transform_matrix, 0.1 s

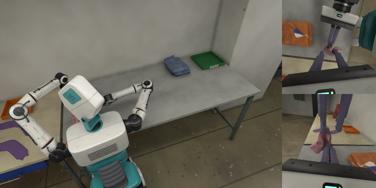R 386 84 968, 25 89 -38, 96 -28 -1, 3. L 386 95 1048, 5 0 -100, -99 -14 -5, 45. Base. Camera -654 -53 1936, 70 -25 -67, -40 -91 -8
right matrix: 0.110 0.961 0.254 0.386 0.359 -0.277 0.892 0.084 0.927 -0.007 -0.375 0.968; gripper: 0.003
left matrix: 0.142 -0.988 0.053 0.386 -0.990 -0.142 -0.003 0.095 0.010 -0.052 -0.999 1.048; gripper: 0.045
base: 0.000 0.000 0.000

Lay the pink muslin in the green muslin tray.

right matrix: 0.109 0.961 0.254 0.386 0.370 -0.277 0.887 0.083 0.922 -0.003 -0.386 0.968; gripper: 0.000
left matrix: 0.116 -0.992 0.053 0.385 -0.993 -0.116 -0.004 0.102 0.010 -0.052 -0.999 1.069
